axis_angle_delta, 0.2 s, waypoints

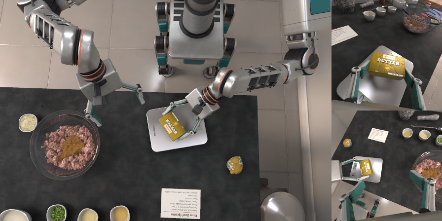R 648 -285 237, 39 23 -89, 50 -87 0, 134. L 658 -113 58, 44 -60 -67, -81 -59 -1, 97. Camera 779 -134 992, -18 -2 -98, -4 100 -1

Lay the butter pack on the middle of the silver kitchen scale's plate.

right position: -0.6 -2.5 -0.1; rotation: -0.41 0.91 -0.11 0.3; gripper: 14.4
left position: 0.0 0.1 -0.5; rotation: -0.29 0.67 0.69 0.1; gripper: 9.4
